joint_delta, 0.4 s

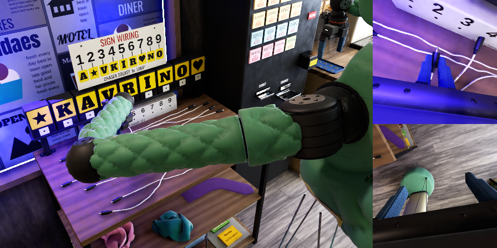R joints 83 82 -70 135 -81 100 -126, 508 -401 366, 0 0 -100, 0 -100 0, 110. L joints 70 58 -86 92 57 -61 55, 878 455 64, 41 10 -91, 22 -97 -1, 13. Torso joints 716. Base. Camera -305 800 928, 71 -42 -57, -53 -85 -2

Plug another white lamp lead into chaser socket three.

R500500500501500500500500 L495460505439531543388487 B500500500
